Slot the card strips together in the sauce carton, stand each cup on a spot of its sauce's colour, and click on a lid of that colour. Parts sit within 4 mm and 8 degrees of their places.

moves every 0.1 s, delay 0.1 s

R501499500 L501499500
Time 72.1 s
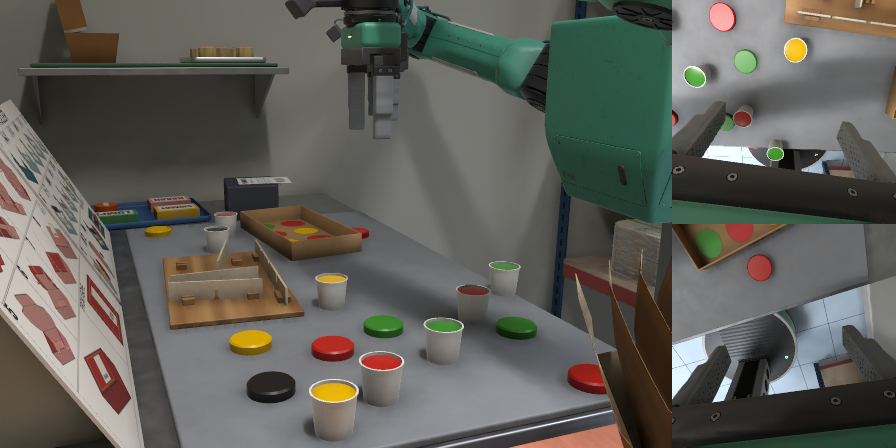C514 R522527572500600500478500597110e548485660 L510524465500600500478500598110e568480392

B496499497
B486496490
B477494484
R505498502 B478494485
hold
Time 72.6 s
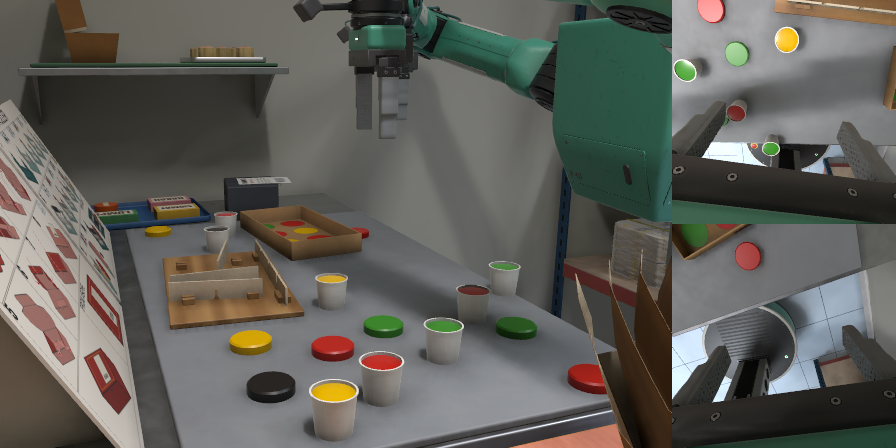C514 R531527580500600500481500598110e560485667 L516524473500600500482500598110e570480398

hold
hold
hold
hold
hold
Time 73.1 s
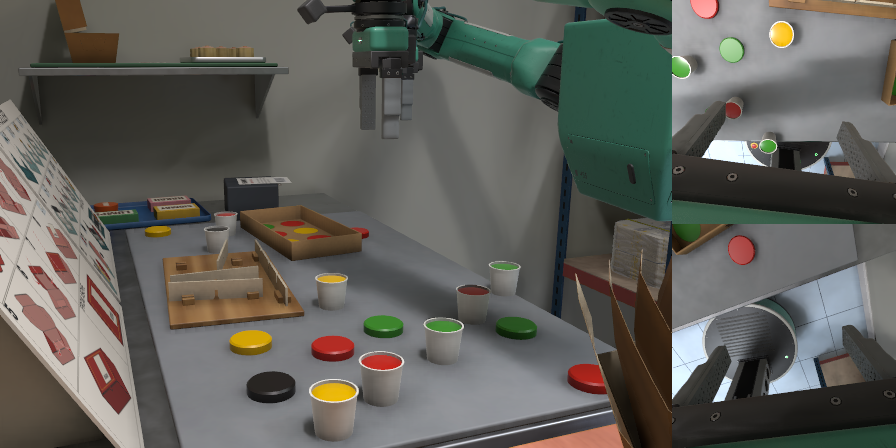C514 R530527579501600500481500598110e560485667 L514525473501600500482500598110e569480399

hold
hold
hold
hold
L498503502500495500460
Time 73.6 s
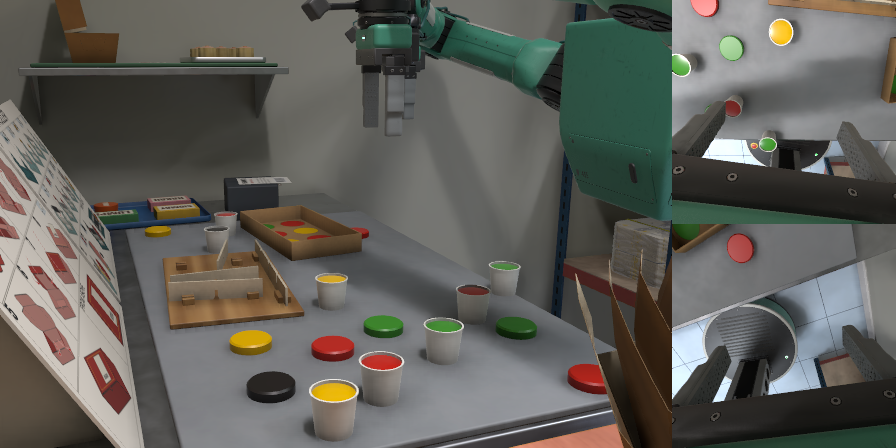C514 R531527580500600500481500598110e560485667 L515524473501600500482500598110e569480399

L493508504500490500460
L488513506500485500460
L485515507500483500460
L485516508500482501460
L485516508500481501476
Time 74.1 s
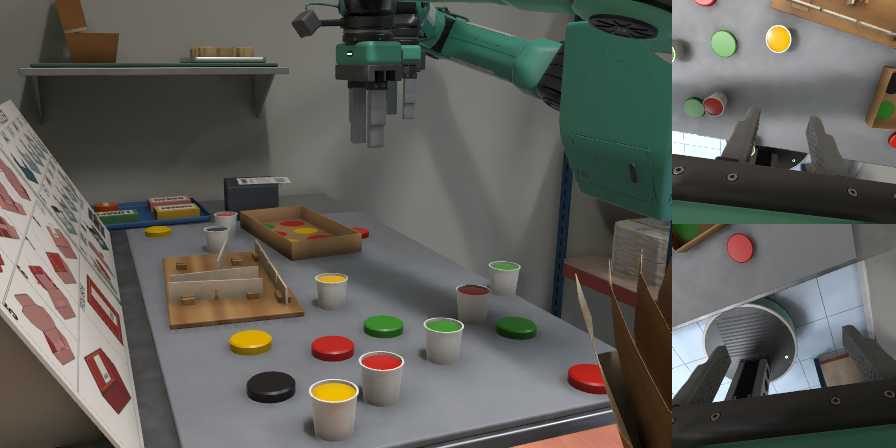C514 R531527580500600500481500598110e560485667 L509531477501600500458501591027e565482403

L485516508500481501500
L484516508500481500500e488503514
L484515508500481500500
L485515508500481501500
L485516508500481501500
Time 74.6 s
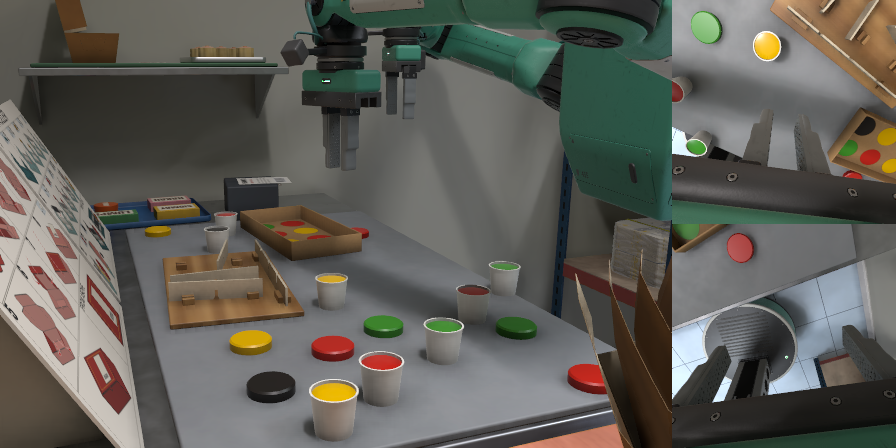C514 R531527580500600500481500598110e560485667 L500539482501600499429501571022e559484410

L485516508500481501500
L485516508500481500500
L485516507501481500500
L485516508501481501500
L484515508500481501500e490504516
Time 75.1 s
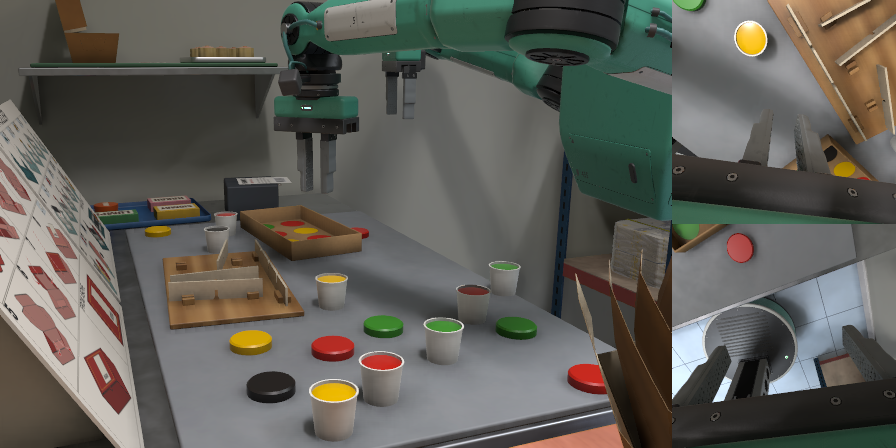C514 R531527580500600500481500598110e560485667 L492548486501600500409500543022e554489416

L485516508500481500500
L485516508500481501500
L485516507500481501500
L484515508500481501500
L485515508500481500500
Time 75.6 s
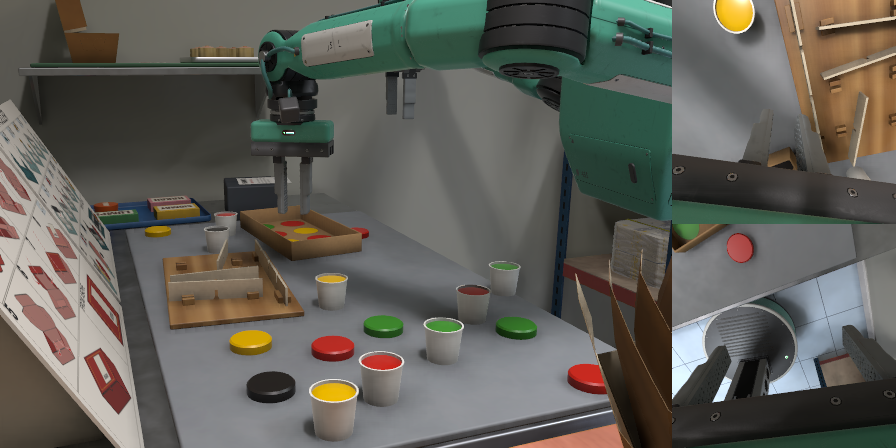C514 R531527580500600500481500598110e560485667 L484556490500600500401500513022e550491423

L485516508500482500500
L485515507500482501500
L486515507500483501500
L489512506500485501500e493505517
L492508504500489501500e495503513
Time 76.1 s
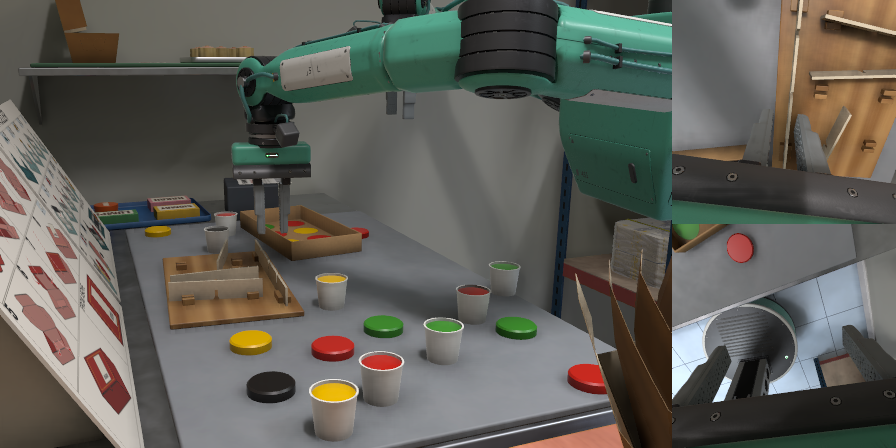C514 R531527580500600500481500598110e560485667 L475565495500600500402500478022e545497433

L496503502500494501500
hold
hold
L501499499
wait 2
L502498499
hold
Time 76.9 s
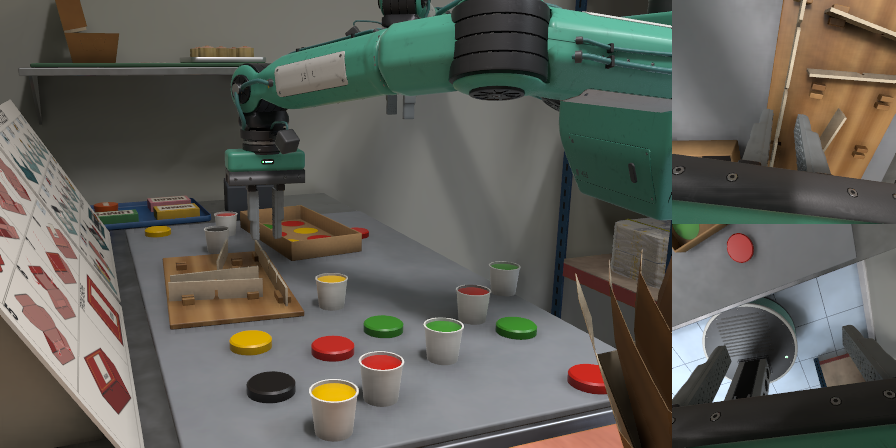C514 R531527580500600500481500598110e560485667 L474566496500600500404500473022e544497435

hold
hold
L501510499
L501520499501500499500
L501524499
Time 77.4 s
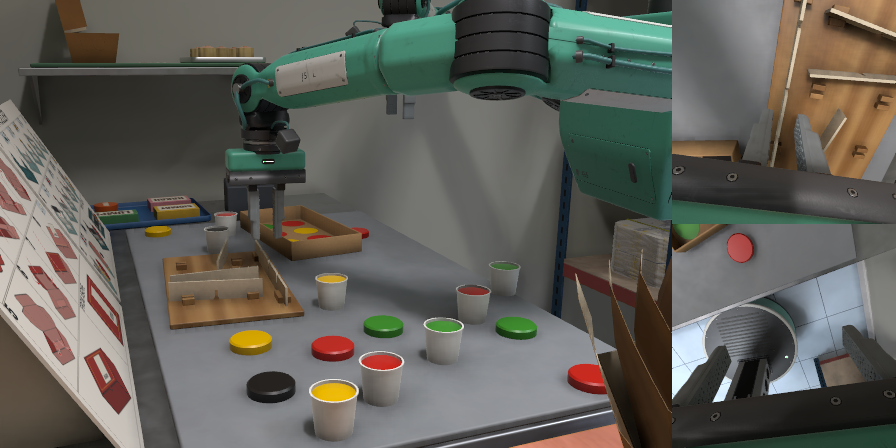C514 R531527580500600500481500598110e560485667 L474569495500600500404500473022e544499435

L501519499
L502514500
L501509500
L501504499
hold
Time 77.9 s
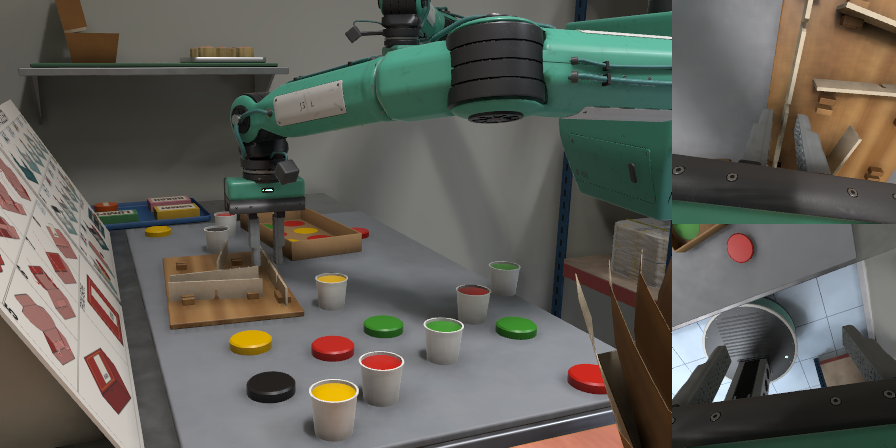C514 R531527580500600500481500598110e560485667 L474577495501600500404501473022e543503435

hold
L501499500500500500478
hold
hold
hold
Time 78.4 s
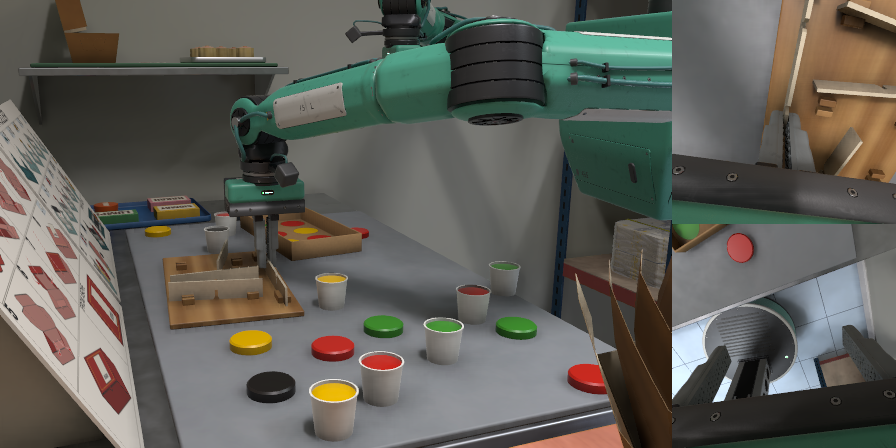C514 R531527580500600500481500598110e560485667 L474577495501600500404501473002e543504435

hold
hold
L501490499
L502480500
L502473503500503501500e500485503
L503473507500507501500
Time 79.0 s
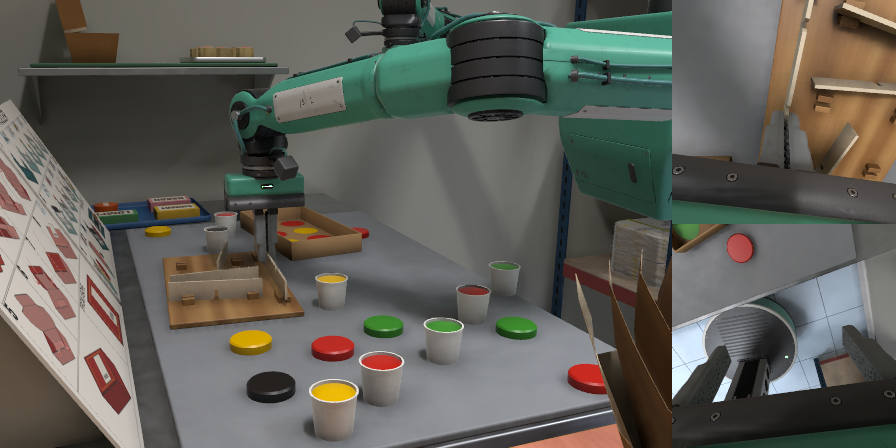C514 R531527580500600500481500598110e560485667 L474574495501600500404501473002e544502435

L503478509500512500500
L503486509500517499500
L502491509500519500500
L503493510500519500500
L503493511500520500500
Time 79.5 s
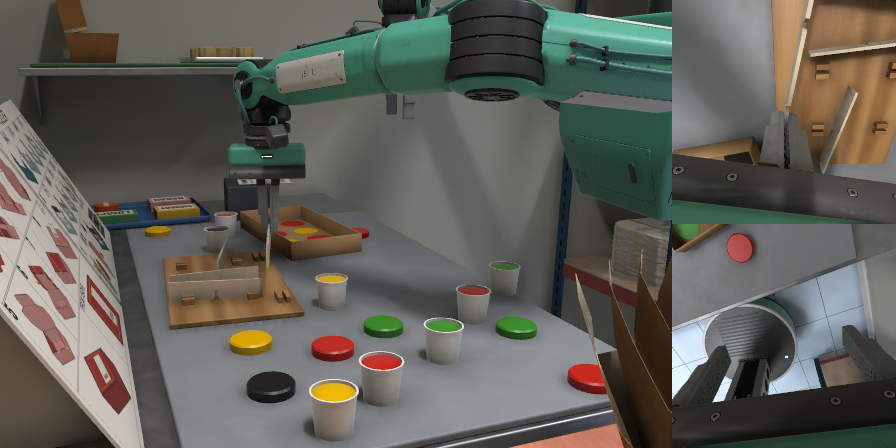C514 R531527580500600500481500598110e560485667 L475565500501600500400501496002e543497437

L503494512500520500500
L503496512500519500500e498499510
L504497512500519500500e498498510
L504497512500519500500
L504497512501520500500
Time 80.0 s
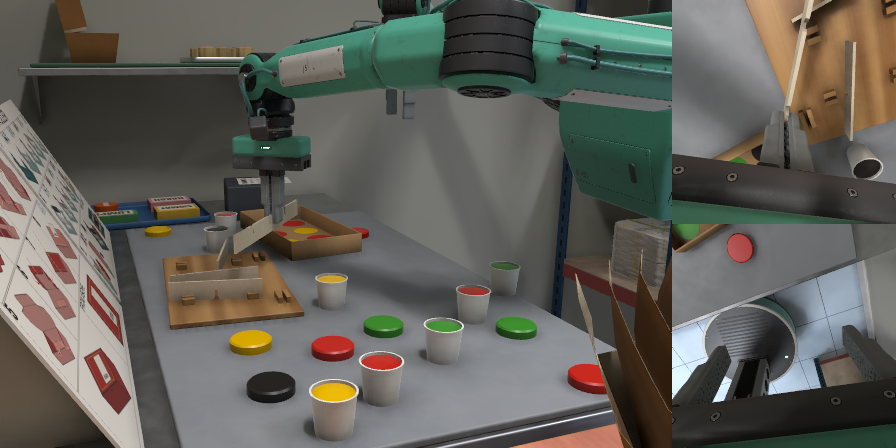C514 R531527580500600500481500598110e560485667 L476562507501600500406501534002e542497442

L503498512500520500500
L503499512500519500500
L503499513500519500500
L503499513500519501500
L503499512500519501500
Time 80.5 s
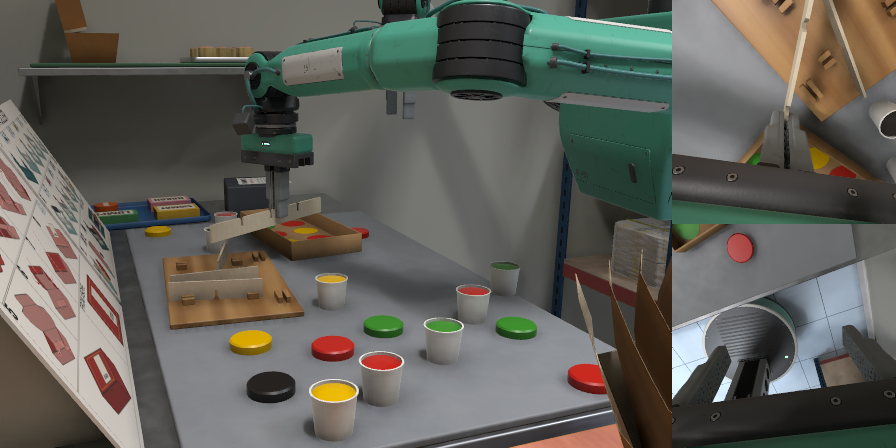C514 R531527580500600500481500598110e560485667 L477562514501600500424501565002e541498447

L504499512500519500500e498501511
L504499512501519500500e497500512
L503499512500519500500
L503499512500520500500
L503499512500520500500
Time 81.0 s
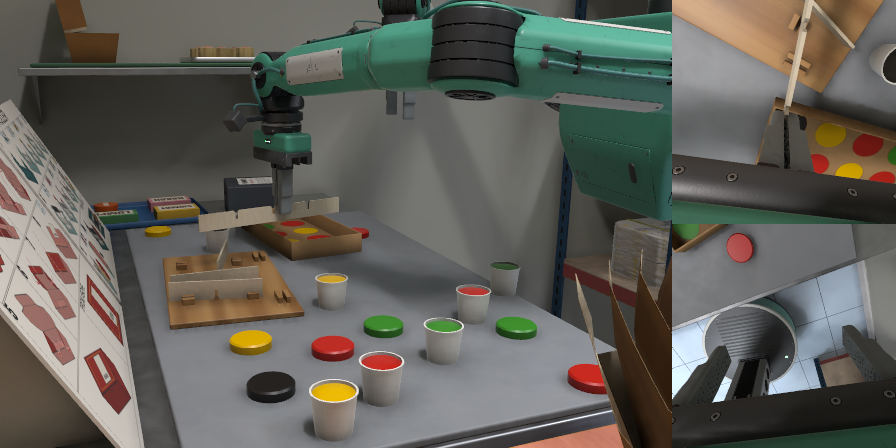C514 R531527580500600500481500598110e560485667 L479562520500600500448500585002e541498450

L504499512500519500500
L504499512500519500500
L504499513500519500500
L503499513500519500500
L503499512500519500500e499500513
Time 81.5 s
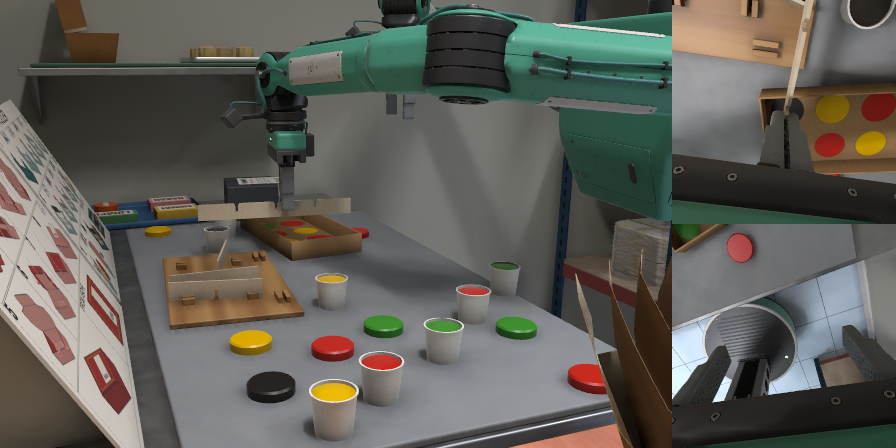C514 R531527580500600500481500598110e560485667 L480562527501600500484501599002e540500457

L503499512501520500500
L504499512501520501500
L504499512500519501500
L503499512500519500500
L503500513500519500500
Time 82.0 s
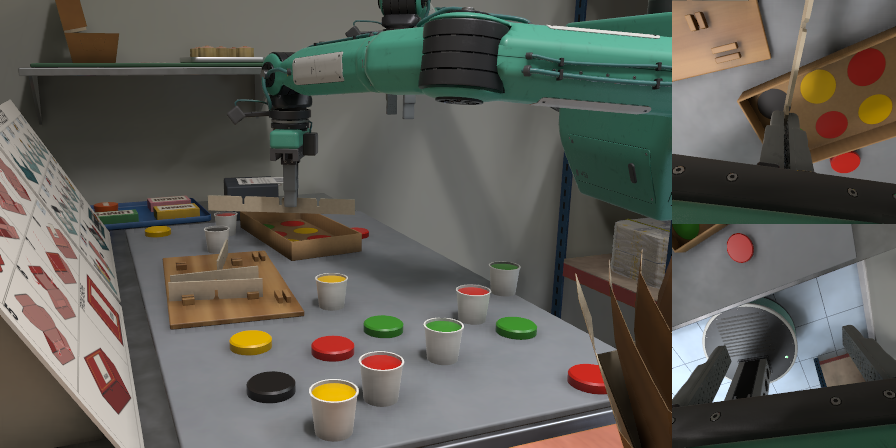C514 R531527580500600500481500598110e560485667 L481562533500600500516500599002e539500460

L504500513500520500500
L504500512500519500500e500501513
L503500512500519500500e500502514
L503500512500519501500e500502513
L503502512500520500500e501503513
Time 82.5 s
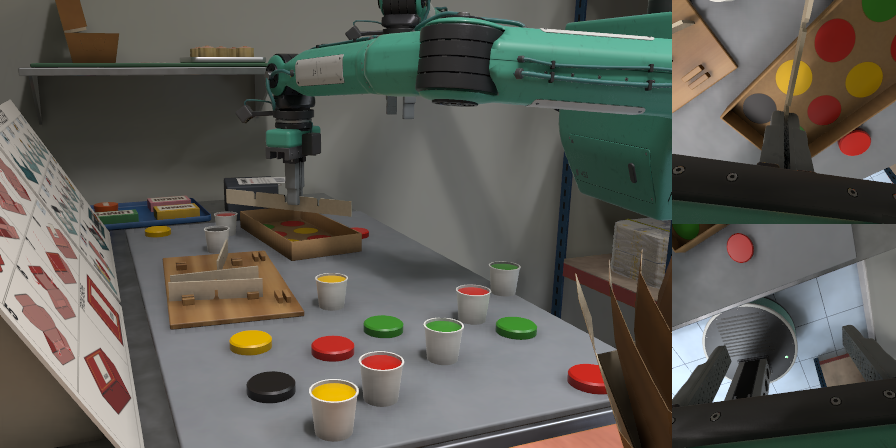C514 R531527580500600500481500598110e560485667 L482563541500600500552500586002e539501467

L503502512500520500500
L503503511500519500500
L504504511500519501500
L504505510500519500500
L503506509501518500500
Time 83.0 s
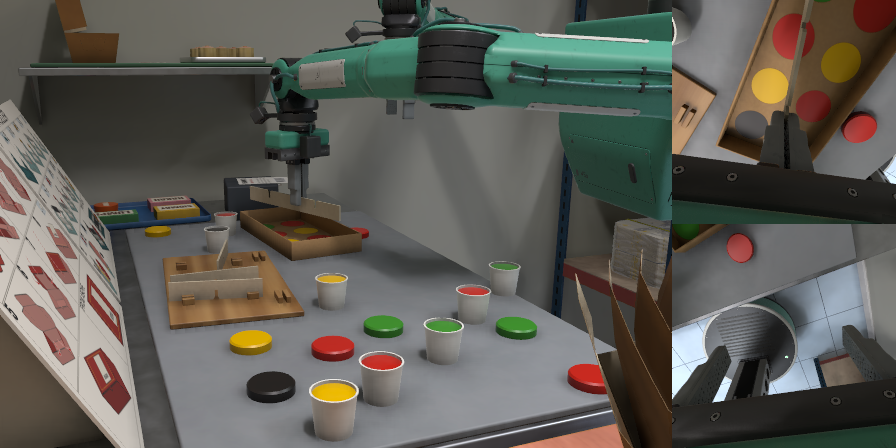C514 R531527580500600500481500598110e560485667 L483564547500600499576500565002e539503472

L502506507501515500500
L502505505500511501500
L502502502500506500500
L502500500500502500500
hold
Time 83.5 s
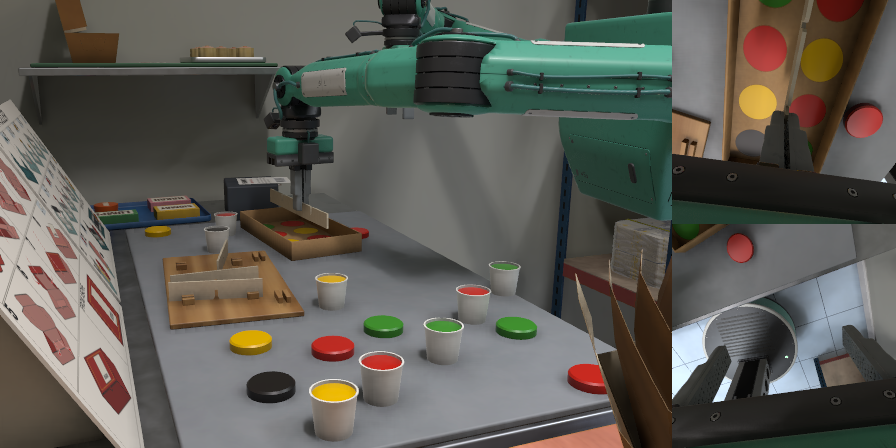C514 R531527580500600500481500598110e560485667 L484567550500600500589500545002e539506475

hold
L500502501502500501500
L500505503503501502500
L501508502
L501508500
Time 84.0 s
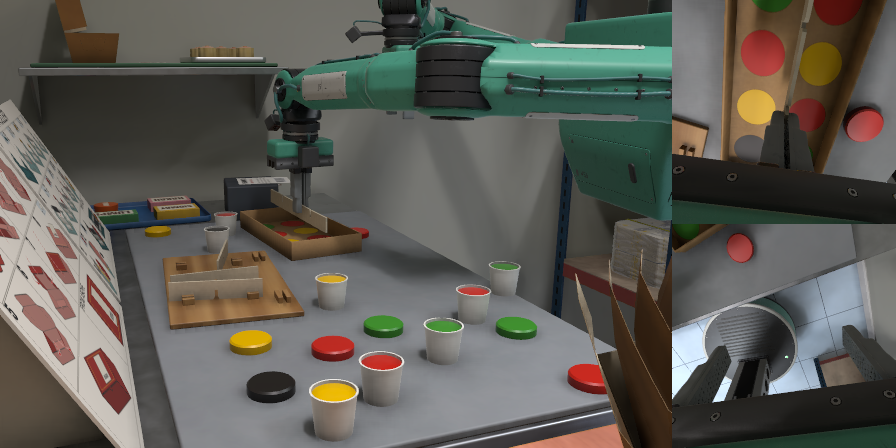C514 R531527580500600500481500598110e560485667 L484570551499600503590500544002e539507474

L501505498
L502502497
L502502497
L502505498499500499500
L501507500498500499500e501503509
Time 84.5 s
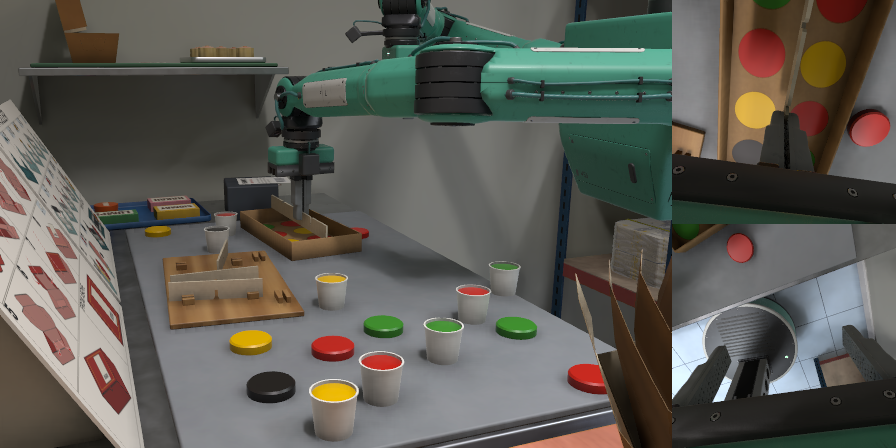C514 R531527580500600500481500598110e560485667 L484572550499600502590500544002e539509474

L501508501498500499500e501503511
L501508500e500503509
L501510499e500508506
L501508499500500500500e501507503
L502507499
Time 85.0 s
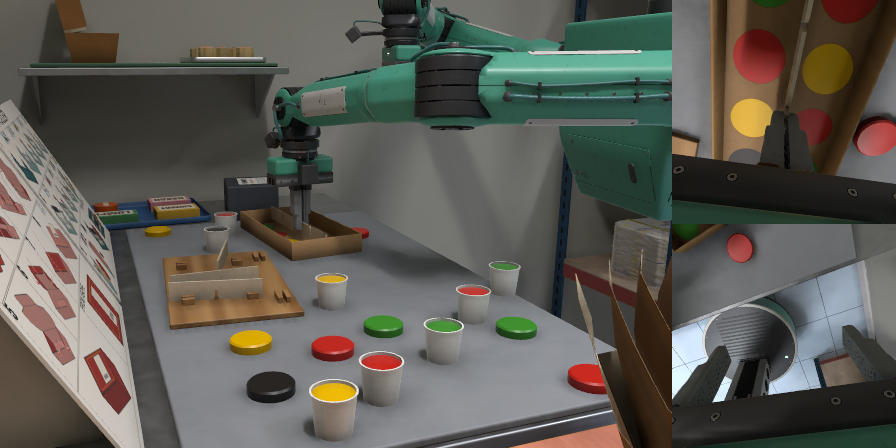C514 R531527580500600500481500598110e560485667 L484578551500600500590500544002e539511476

hold
L501500500
hold
hold
L501500499500500500520
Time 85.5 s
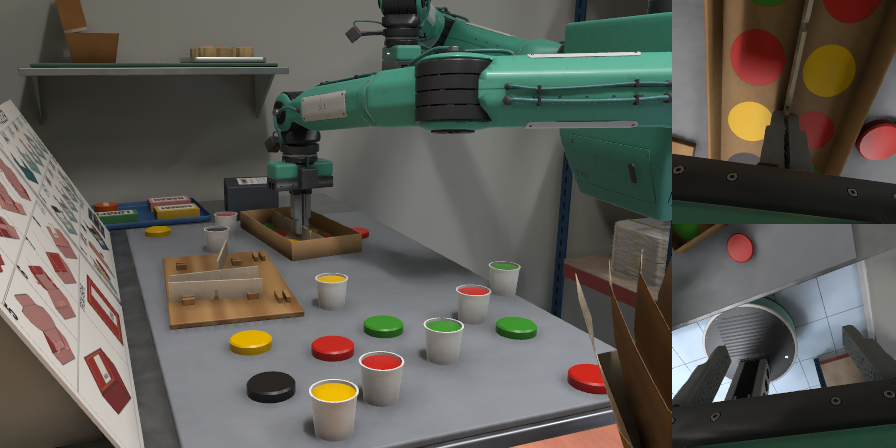C514 R531527580500600500481500598110e560485667 L484578551500600500590500544002e540511476

hold
hold
hold
L502497499
L502489499
